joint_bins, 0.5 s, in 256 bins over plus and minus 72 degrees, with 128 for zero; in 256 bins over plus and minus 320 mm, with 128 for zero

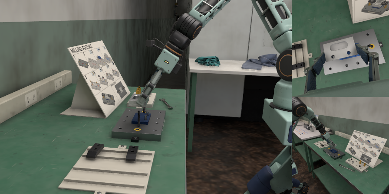R joints 57 36 79 125 -78 39 -110, 541 45 117, 50 1 -86, 1 -100 -1, 99. Torso joints 322. Base. Camera 413 1092 387, 11 -96 -25, -99 -12 3

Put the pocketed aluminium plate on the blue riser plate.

128 131 118 133 114 121 135 164 128 128 128 128
